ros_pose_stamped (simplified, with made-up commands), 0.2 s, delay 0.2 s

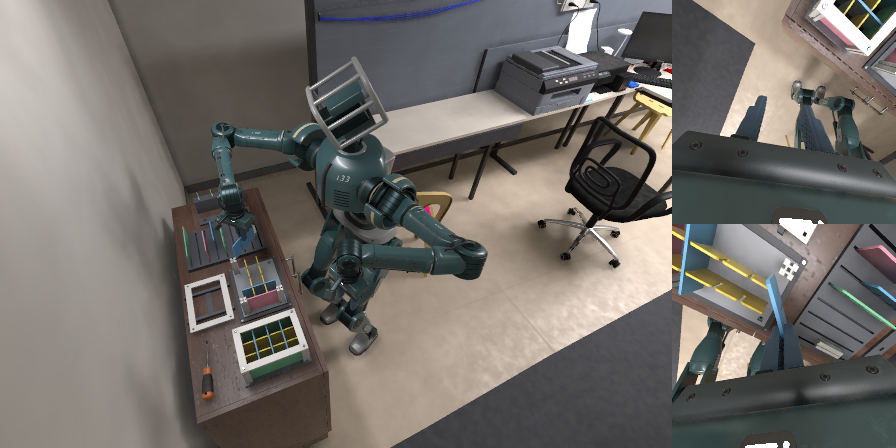R 412 -175 977, 0 0 -100, 40 -92 0, 3. L 349 330 1078, 0 0 -100, 0 -100 0, 44. Base. Camera 741 727 1975, -46 -52 -72, -75 67 -1
right_pose: {position: {x: 0.4122, y: -0.1753, z: 0.9773}, orientation: {x: 0.979, y: 0.204, z: -0.001, w: 0.002}}
right_gripper: {position: 0.0030}
left_pose: {position: {x: 0.3491, y: 0.3296, z: 1.0783}, orientation: {x: 1.000, y: 0.000, z: 0.001, w: 0.000}}
left_gripper: {position: 0.0438}
base: {forward: 0.0000, left: 0.0000, turn_left: 0.000}

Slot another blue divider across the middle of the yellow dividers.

right_pose: {position: {x: 0.4268, y: -0.1271, z: 0.9771}, orientation: {x: 0.999, y: 0.047, z: 0.001, w: 0.001}}
right_gripper: {position: 0.0000}
left_pose: {position: {x: 0.3491, y: 0.3297, z: 1.0782}, orientation: {x: 1.000, y: 0.000, z: 0.000, w: 0.001}}
base: {forward: 0.0000, left: -0.0002, turn_left: 0.000}
